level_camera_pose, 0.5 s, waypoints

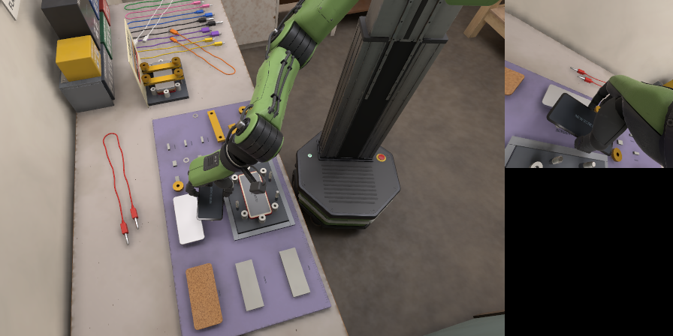R -93 638 310, -2 100 1, -100 -2 -2, 36, tips 15 11 125, 15 81 125, 7 44 66, -10 41 58. Base. Camera 728, 0 86 51, 100 -1 0
R477659327498600501400498498036t500500500i500500500m500500500r500500500 B500500500

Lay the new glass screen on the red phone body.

R495661333498600501402498483021t500507500i501494500 B500500501
